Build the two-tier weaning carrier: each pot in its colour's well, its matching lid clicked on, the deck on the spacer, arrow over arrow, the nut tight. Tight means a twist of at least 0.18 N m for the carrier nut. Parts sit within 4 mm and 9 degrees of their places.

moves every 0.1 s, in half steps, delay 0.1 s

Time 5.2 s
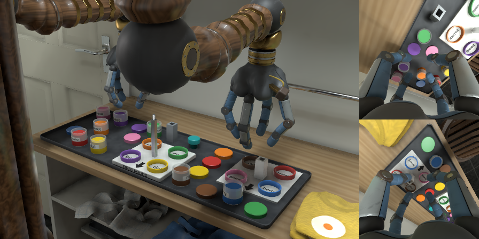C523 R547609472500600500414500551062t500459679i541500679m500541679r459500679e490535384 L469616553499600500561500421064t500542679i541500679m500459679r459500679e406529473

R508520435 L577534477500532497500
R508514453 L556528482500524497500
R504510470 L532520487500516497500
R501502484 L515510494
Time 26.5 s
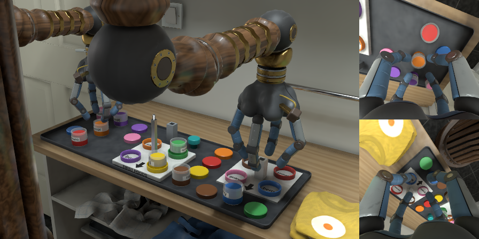C523 R548613460500600500414500551062t500459679i541500679m500541679r459500679e485535378 L441624553500600499410499455063t500541679i541500678m500459678r459500679e395533462

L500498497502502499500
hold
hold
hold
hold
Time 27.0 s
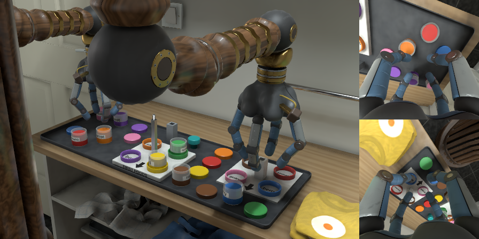C523 R548613460500600500414500551062t500459679i541500679m500541679r459500679e485535378 L441624553500600500410500456063t500541679i541500678m500459678r459500679e395533462

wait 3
L503496493500496500500
L505492487500492500500
L507488475500486500500
L509486467500482500500
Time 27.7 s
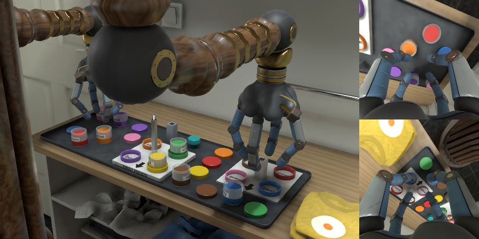C523 R548613460500600500414500551062t500459679i541500679m500541679r459500679e485535378 L442623551500600500412500452063t500541679i541500678m500459678r459500679e395534459

L513482459500478500500
L516482457500474500500
L516498460500472500500
L511512468500474500500
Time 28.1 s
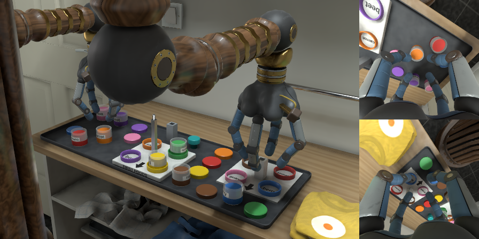C523 R548613460500600500414500551062t500459679i541500679m500541679r459500679e485535378 L445620543500600500423500437063t500541679i541500678m500459678r459500679e392535453

L504520482500480500500
L501520494499488498500
L500510500499494498500
hold
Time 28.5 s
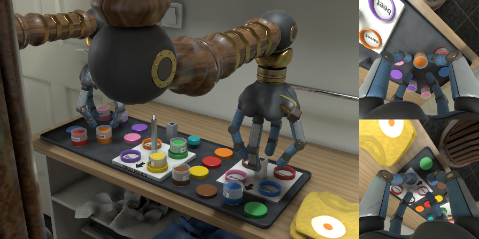C523 R548613460500600500414500551062t500459679i541500679m500541679r459500679e485535378 L447624540500600500432500427063t500541679i541500678m500459678r459500679e392535453

hold
L498500497
hold
hold
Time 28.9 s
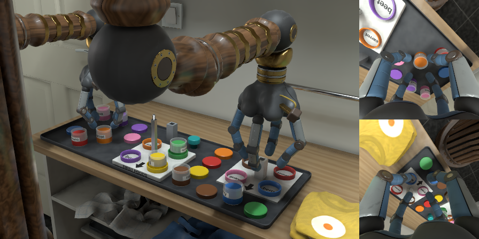C523 R548613460500600500414500551062t500459679i541500679m500541679r459500679e485535378 L447624540500600500432500427063t500541679i541500678m500459678r459500679e392535453

hold
L495508496500494500500
L493520493500488500500
L494528495
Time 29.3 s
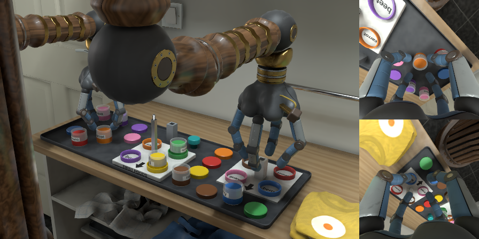C523 R548613460500600500414500551062t500459679i541500679m500541679r459500679e485535378 L446627539500600500435500424063t500541679i541500678m500459678r459500679e392535452

L498530497
L499524498
L499514498
L499506498
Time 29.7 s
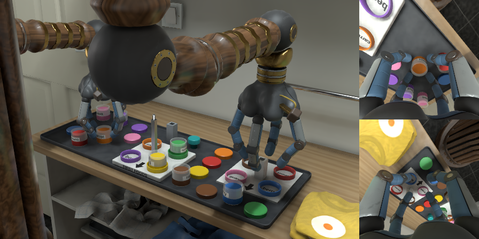C523 R548613460500600500414500551062t500459679i541500679m500541679r459500679e485535378 L446632539500600500436500423063t500541679i541500678m500459678r459500679e392535453

hold
hold
L499498498
Lt500498500i498500500m500502500r503500500
Lt500492500i493500500m500507500r508500500
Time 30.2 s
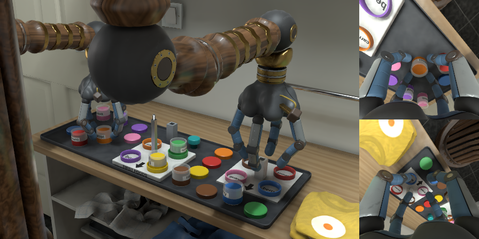C523 R548613460500600500414500551062t500459679i541500679m500541679r459500679e485535378 L446633539500600500436500423062t500541679i541500678m500459678r460500679e392535453

Lt500489500i489500500m500511500r512500500
Lt500492500i492500500m500508500r507500500
Lt500497499i494500498m500506498r507500498
Lt500492496i487500494m500513494r514500493
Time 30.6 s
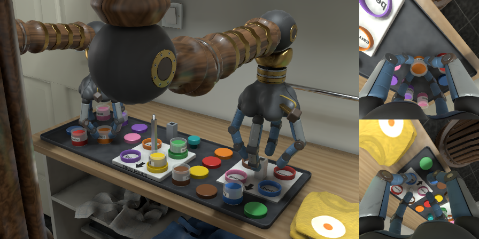C523 R548613460500600500414500551062t500459679i541500679m500541679r459500679e485535378 L446633539500600500436500423044t500531679i532500678m500468678r469500679e392535453

Lt500487493i480500490m500520490r521500489
Lt500487494m500519491r521499490
hold
Li481500491r519499491
hold
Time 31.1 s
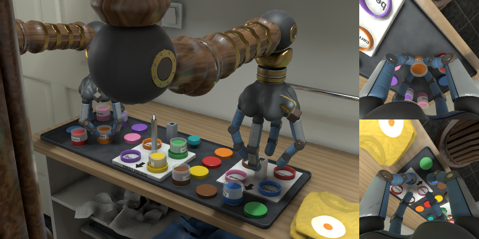C523 R548613460500600500414500551062t500459679i541500679m500541679r459500679e485535378 L446633539500600500436500423039t500529677i530500677m500471677r471501678e392535453

hold
L500486497
L505474497
L522470489
L542470480500498500500
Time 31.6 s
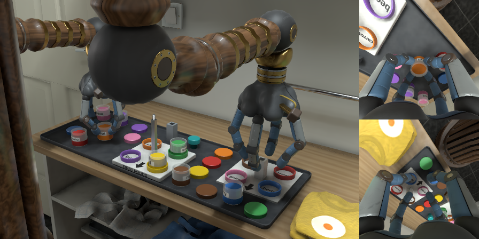C523 R548613460500600500414500551062t500459679i541500679m500541679r459500679e485535378 L448628538501600500436500423039t500529677i530500677m500471677r471501678e392535453

L562472473500496500500
L575474467500496500500
L579476463500496500500
L581476462500496500500
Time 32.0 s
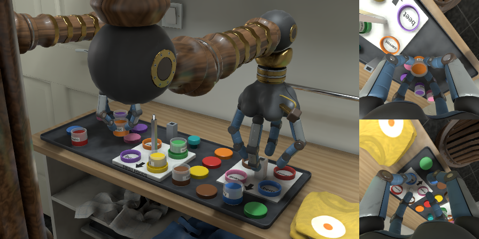C523 R548613460500600500414500551062t500459679i541500679m500541679r459500679e485535378 L464623531500600500438500421039t500529677i530500677m500471677r471501678e395534454

L581476465500496500500
L575480467499496498500
L559488473499496498500
L538494481
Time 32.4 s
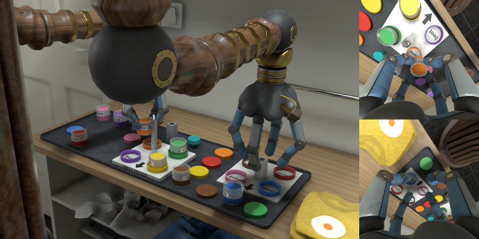C523 R549613460500600500414500551062t500459679i541500679m500541679r459500679e485535378 L480619524500600500441500419039t500529677i530500677m500471677r471501678e401533457

L516496491
L503498498
hold
hold
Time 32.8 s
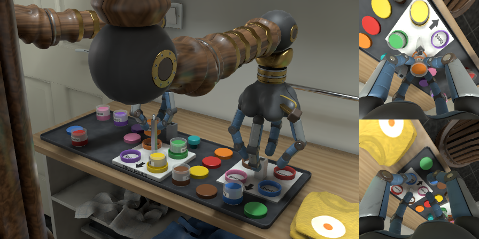C523 R549613460500600500414500551062t500459679i541500679m500541679r459500679e485535378 L483619523500600500441500419039t500529677i530500677m500471677r471501678e402533458

hold
hold
L498512497
L498526497
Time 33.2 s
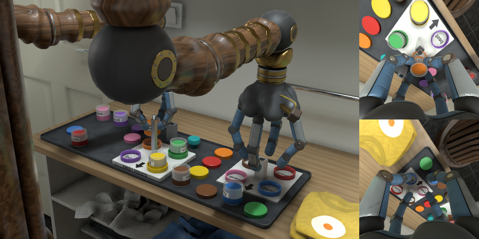C523 R549613460500600500414500551062t500459679i541500679m500541679r459500679e485535378 L483621523500600500441500419039t500529677i530500677m500471677r471501678e402533458

L497530500
L497528500
L499522498
L499516498
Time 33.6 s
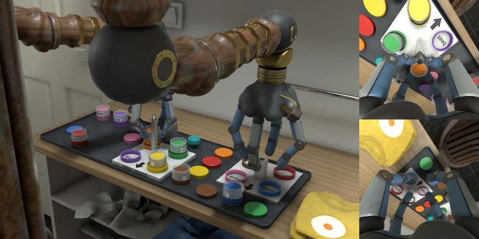C523 R549613460500600500414500551062t500459679i541500679m500541679r459500679e485535378 L483627523500600500441500419039t500529677i530500677m500471677r471501678e403532459

L497512500i481501491m501518492r519498491
L499508498
L499504498
hold
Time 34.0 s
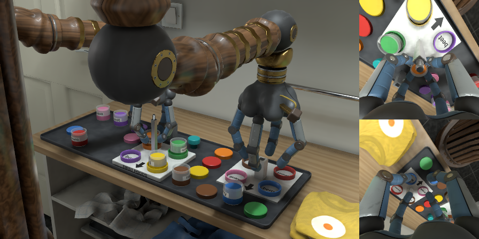C523 R549613460500600500414500551062t500459679i541500679m500541679r459500679e485535378 L483629523500600500441500419039t500529677i530501677m500471677r471500678e404532460

hold
Lt500491496i486500494m501514494r515499493
Lt500497499i495500498m500505498r505500498
Lt500501500i501500500m500499500r499500500
Lt500501500i501500500m500499500r499500500
Lt500502500i502500500m500498500r499500500
Lt500502500i502500500m500498500r498500500
Lt500503500i503500500m500497500r497500500
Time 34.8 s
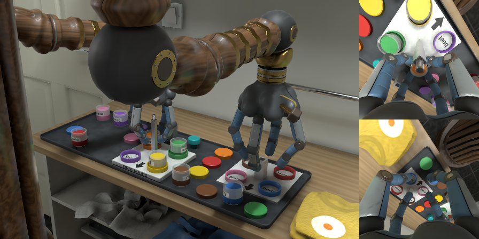C523 R549613460500600500414500551062t500459679i541500679m500541679r459500679e485535378 L483629523500600500441500419045t500532678i532501678m500468678r468501678e404532460

hold
Lt500502500i502500500m500497500r496500500
Lt500502500i502500500m500497500
Lt500502501i503500501m500497501r497499501
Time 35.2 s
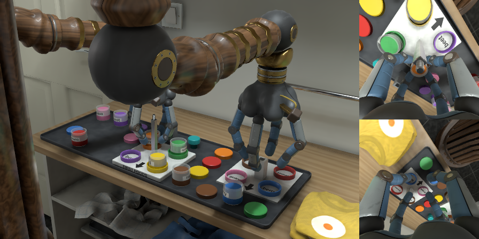C523 R549613460500600500414500551062t500459679i541500679m500541679r459500679e485535378 L483629523500600500441500419051t500535678i535501678m500465678r465501678e404532460

Lt500502501
Lt500502501
Lr499500500
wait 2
L497486500t500504500i504499500m500496500r496500500
L497472502
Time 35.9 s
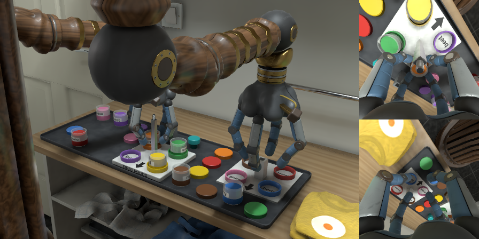C523 R549613460500600500414500551062t500459679i541500679m500541679r459500679e485535378 L483628523500600500441500419057t500538679i538500679m500462679r462500679e403532459

L491460511500504500500
L483456524500508500500
L469466546498514501500i501500500
L457480567498522501500
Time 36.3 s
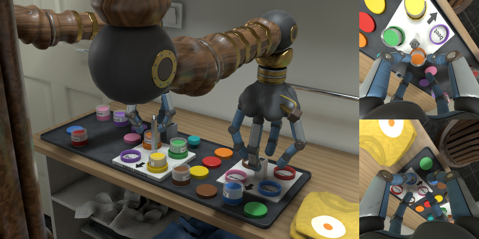C523 R549613460500600500414500551062t500459679i541500679m500541679r459500679e485535378 L479620529500600500436500423063t500541679i541500679m500459679r459500679e402533460

L453490580500524500500
L452494581501522502500
L452496578501522502500
L452496578500524500500
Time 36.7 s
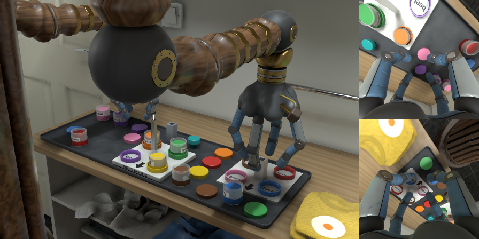C523 R549613460500600500414500551062t500459679i541500679m500541679r459500679e485535378 L469618547500600499423500436063t500541679i541500679m500459679r459500679e403531467

L452496578502524499500
L452498578503522500500
L453506575501522502500
L458514569500522500500e503478559
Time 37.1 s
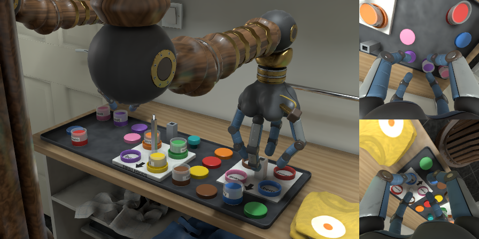C523 R548613460500600500414500551062t500459679i541500679m500541679r459500679e485535378 L458619565500600499413500452063t500541679i541500679m500459679r459500679e405527478

L472522544502518499500e500484544
L487526516503512500500
L497516500
L500504497
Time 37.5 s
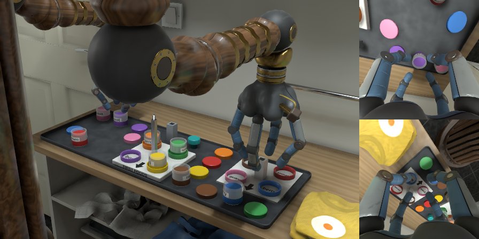C523 R548613460500600500414500551062t500459679i541500679m500541679r459500679e485535378 L454624572500600500408500460063t500541679i541500679m500459679r459500679e405525484

hold
hold
hold
L498508497
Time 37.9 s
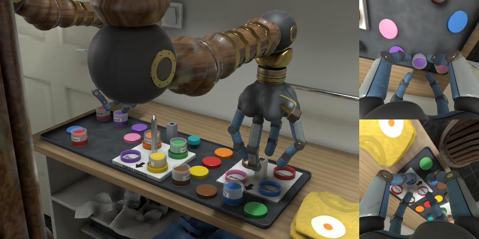C523 R548613460500600500414500551062t500459679i541500679m500541679r459500679e485535378 L455624571500600500408500460063t500541679i541500679m500459679r459500679e405525484

L498520494
L499528496
L500530497
L499524498
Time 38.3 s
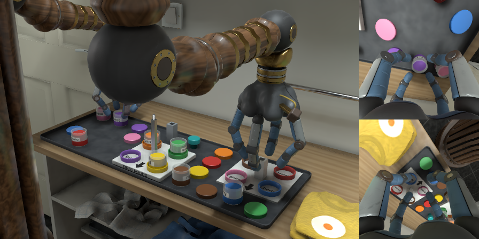C523 R548613460500600500414500551062t500459679i541500679m500541679r459500679e485535378 L455630571500600500408500460063t500541679i541500679m500459679r459500679e406524485

L499514498
hold
hold
L498498497
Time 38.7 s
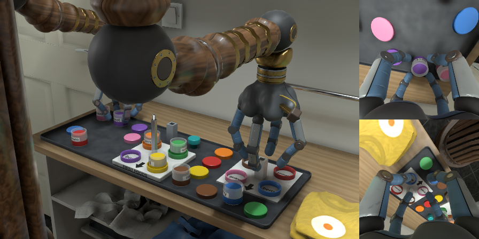C523 R548613460500600500414500551062t500459679i541500679m500541679r459500679e485535378 L455632571500600500408500460063t500541679i541500679m500459679r459500679e406524486

hold
Lt500497500i498500500m500503500r503500500
Lt500492500i492500500m500508500r509500500
Lt500488500i488500500m500512500r513500500
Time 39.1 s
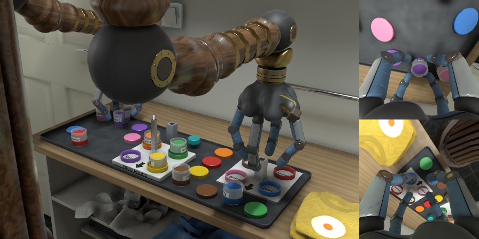C523 R548613460500600500414500551062t500459679i541500679m500541679r459500679e485535378 L454633571500600500408500460057t500538679i539500679m500461679r461500679e406524486

Lt500493500i492500500m500507500r504500500
Lt500496498i494500497m500507497r507500497
Lt500491496i487500494m500514494r514500493
Lt500485493i480500491m500521490r522500490
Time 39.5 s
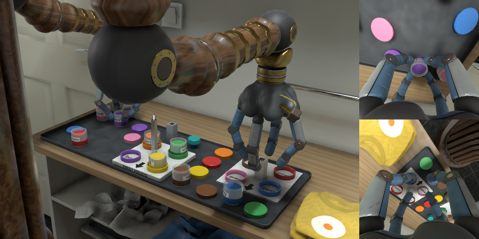C523 R548613460500600500414500551062t500459679i541500679m500541679r459500679e485535378 L454633571500600500408500460042t500531678i531500677m500469678r469500678e406524486

Li481500491r521500490
Li481500491m500520490
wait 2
L499484496
L498472487
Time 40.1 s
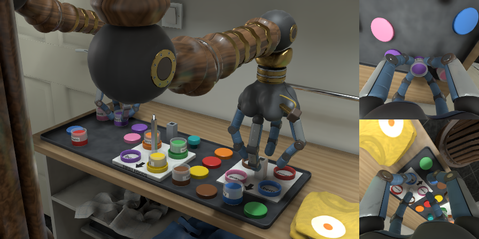C523 R548613460500600500414500551062t500459679i541500679m500541679r459500679e485535378 L454632571500600500408500460041t500530678i530500678m500470678r470500678e406524485

L496468463500496500500
L494470436500490500500
L494472411500484500500
L495476396498480501500
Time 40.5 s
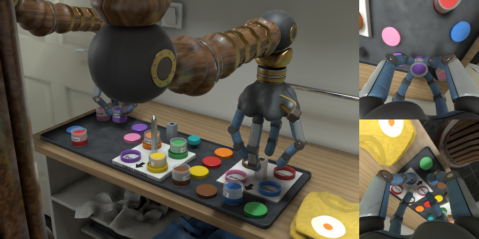C523 R548613460500600500414500551062t500459679i541500679m500541679r459500679e485535378 L454625561500600501411500455040t500530678i530500678m500470678r470500678e400530471

L499478391498476501500
L505478393498476501500
L515480394497476500500
L527480395499476498500
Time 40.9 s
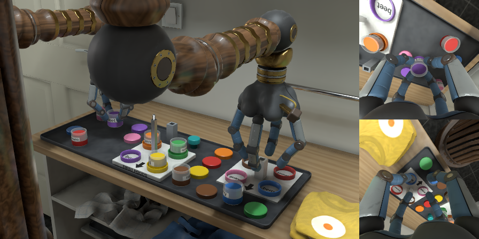C523 R548613460500600500414500551062t500459679i541500679m500541679r459500679e485535378 L455619535500600500421500438040t500530678i530500678m500470678r470500678e393535452

L535478397498478501500
L543478401498478501500
L547484403498476501500
L547494410499478498500
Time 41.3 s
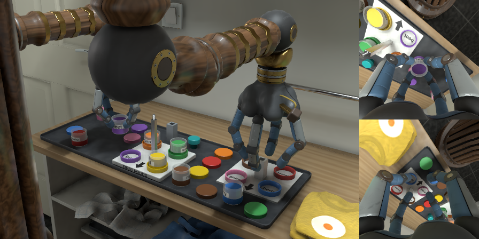C523 R548613460500600500414500551062t500459679i541500679m500541679r459500679e485535378 L464615513499600501434500425040t500530678i530500678m500470678r470500678e388535442

L532510438499484498500
L515522470497488500500
L505518489
L499506498t500486493r520501491
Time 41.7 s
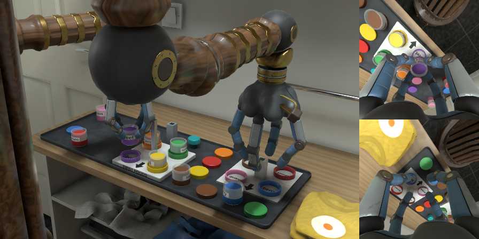C523 R549613460500600500414500551062t500459679i541500679m500541679r459500679e485535378 L469618504499600500441500419040t500530678i530500678m500470678r470500678e388535441

L497500500
hold
hold
L497512500
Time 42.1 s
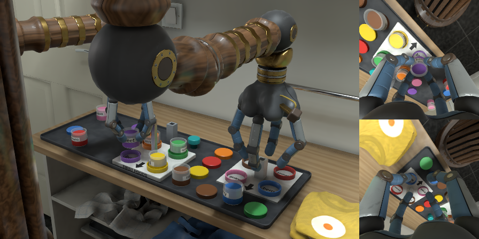C523 R548613460500600500414500551062t500459679i541500679m500541679r459500679e485535378 L469619504500600499441499419040t500530678i530500678m500470678r470500678e388535440

L497526500
L497530500502498499500
L499528498
L499522498
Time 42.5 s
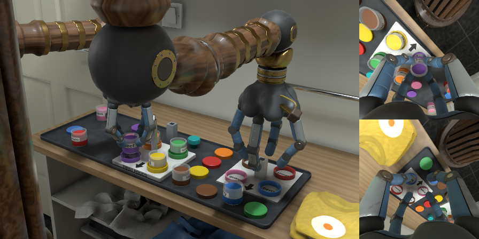C523 R549613460500600500414500551062t500459679i541500679m500541679r459500679e485535378 L469624505500600500442500419040t500530678i530500678m500470678r470500678e388535441

L499516498
L499512498
L496510498
L499506498
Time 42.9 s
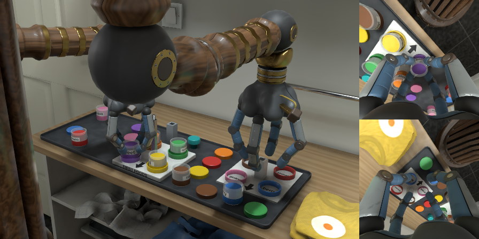C523 R549613460500600500414500551062t500459679i541500679m500541679r459500679e485535378 L469628504500600500442500419040t500530678i530500678m500470678r470500678e389535442

hold
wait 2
Lt500493497i490500496m500510496r510501496
Lt500501500i499500500m500501500r501500500
Li501500500m500499500r499500500
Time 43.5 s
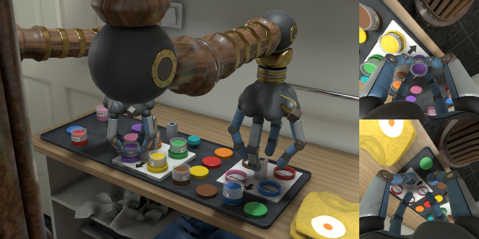C523 R548613460500600500414500551062t500459679i541500679m500541679r459500679e485535378 L469629505500600500442500419041t500530678i530500678m500470678r470500678e389535442

Lt500501500i501500500m500499500r499500500
Lt500502499i502500499m500498499r498500499
Lt500502500i503500500m500498500r498500500
Lt500504500i504500500m500496500r496500500
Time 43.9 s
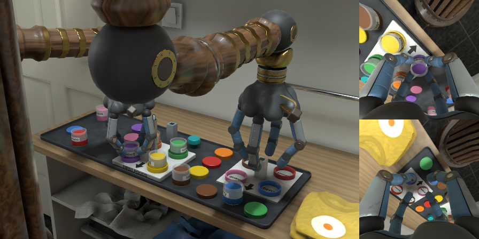C523 R549613460500600500414500551062t500459679i541500679m500541679r459500679e485535378 L469629505500600500442500419047t500533678i533500678m500467678r467500678e389535442

Lt500503500i503500500m500497500r496500500
Lt500503500i502500500m500497500
L497498500i502500500r498500500
Lt500501501i502500501m500498501
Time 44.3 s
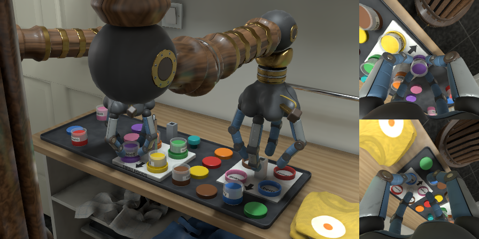C523 R549613460500600500414500551062t500459679i541500679m500541679r459500679e485535378 L469629505500600500442500419054t500537678i536500678m500464678r463500678e389535442

Lt500501501
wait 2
L499486498t500503500i503500500m500497500r497500501
L497472500r496500501
L490460510500502500500
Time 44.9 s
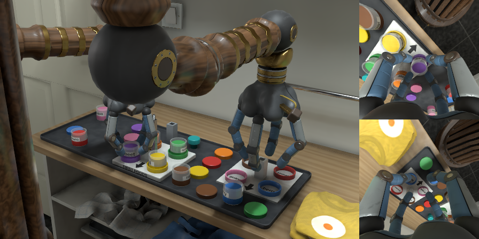C523 R549613460500600500414500551062t500459679i541500679m500541679r459500679e485535378 L469626505500600500442500419060t500540679i539500679m500461679r461500679e388535441

L483456524500504500500r498500500
L470472548498508501500
L460494572498510501500
L465506586500510500500
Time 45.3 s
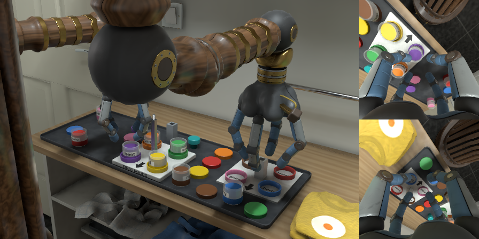C523 R548613460500600500414500551062t500459679i541500679m500541679r459500679e485535378 L463620515500600500437500422062t500540679i540500679m500460679r459500679e389535443

L475510589500508500500
L488508590501510502500
L498508590501510502500
L511508588502510499500
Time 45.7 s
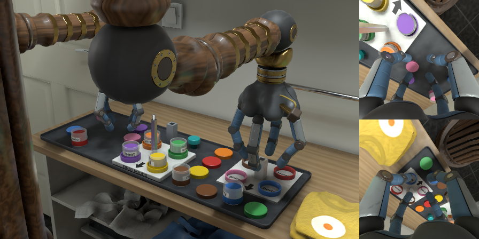C523 R548613460500600500414500551062t500459679i541500679m500541679r459500679e485535378 L460623536500600499432499427062t500540679i540500679m500460679r459500679e396534456

L521508588502510499500
L532506583503508500500
L540506574502508499500
L535508553502508499500
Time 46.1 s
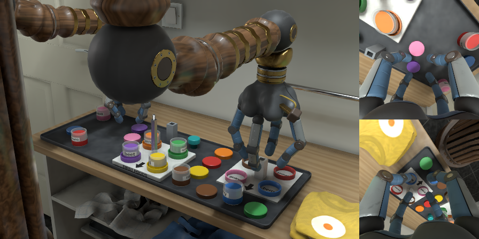C523 R548613460500600500414500551062t500459679i541500679m500541679r459500679e485535378 L467625554500600499427499432062t500540679i540500679m500460679r459500679e405528475

L523508533502506499500
L511506512
hold
L498498497
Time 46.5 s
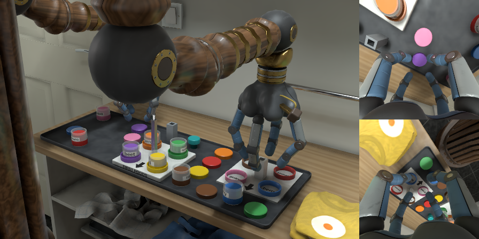C523 R549613460500600500414500551062t500459679i541500679m500541679r459500679e485535378 L471627559500600499425500434062t500540679i540500679m500460679r459500679e409526480

hold
hold
hold
L497514500
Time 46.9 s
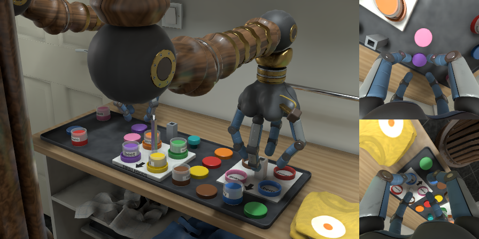C523 R548613460500600500414500551062t500459679i541500679m500541679r459500679e485535378 L471627559500600500425500434062t500540679i540500679m500460679r459500679e409526480

L496530498
L498534497
L498532497
L498528497
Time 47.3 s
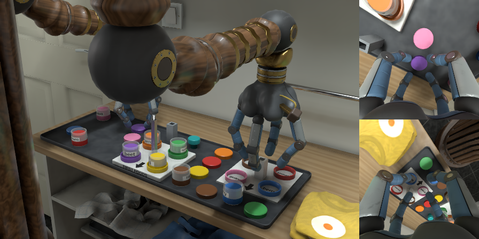C523 R548613460500600500414500551062t500459679i541500679m500541679r459500679e485535378 L470634559500600500425500434062t500540679i540500679m500460679r459500679e411524482

L499522498
L499514498
L498510497
L497510495m500497501
